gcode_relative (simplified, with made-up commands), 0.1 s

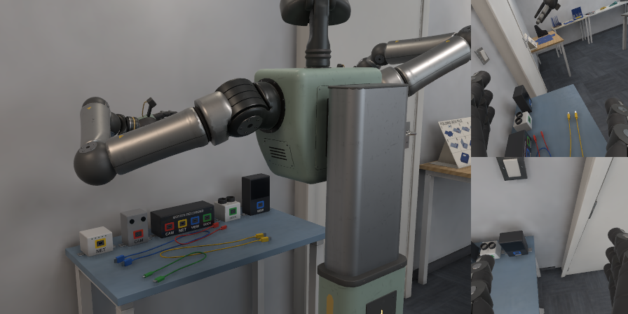R 463 -501 1259, 82 -10 -56, -9 -99 5, 126, tips 0 -75 145, 23 74 147, 0 74 147, -23 74 147. L 495 150 1208, -7 -98 -17, -91 13 -38, 126, tips 0 76 145, 23 -74 147, 0 -74 147, -23 -74 147. Base. Camera -819 897 1423, 79 -58 -20, -59 -80 -1

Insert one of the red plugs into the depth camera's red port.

T1 G91 G1 X-0.5 Y1.9 Z0.9
T2 G91 G1 X-0.5 Y1.7 Z0.0
M100 (base) -0.3 0.8 0.0
